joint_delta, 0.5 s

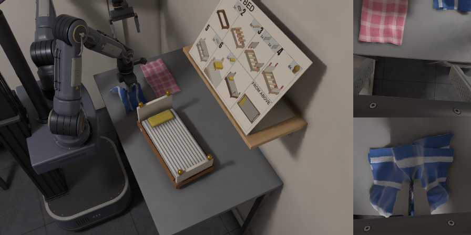R joints -62 47 -34 111 12 40 16, 359 10 840, 0 0 -100, 14 -99 0, 4. L joints 67 47 80 93 -40 78 -72, 451 282 935, 0 -47 -88, -100 -1 0, 110. Torso joints 460. Base. Camera 138 -1022 2019, 25 54 -81, 91 -40 1

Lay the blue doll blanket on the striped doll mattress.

R458442454460475605513501 B500500500
